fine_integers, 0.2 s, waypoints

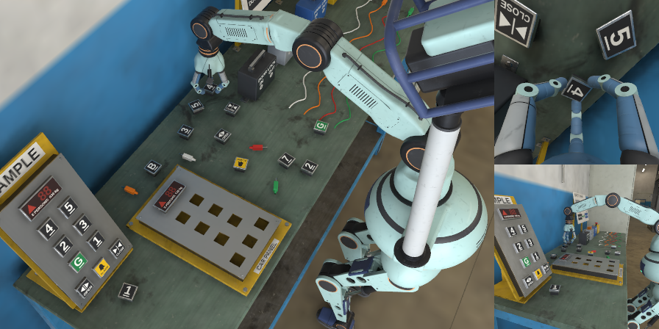R 650 -27 28, 0 0 -100, 100 6 0, 38, tips 0 -25 146, 25 14 146, -24 14 147. Base. Camera -20 957 1263, 27 -51 -81, -87 -50 2
65034,-2666,2774,-21507,-22891,-33,3782,0,-2473,14606,2456,1382,14624,-2433,1351,14661,0,0,0

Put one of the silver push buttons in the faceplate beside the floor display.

64598,-2582,4847,-21513,-22897,-44,2307,0,-1450,14237,960,630,14021,-912,525,14049,0,-2,0
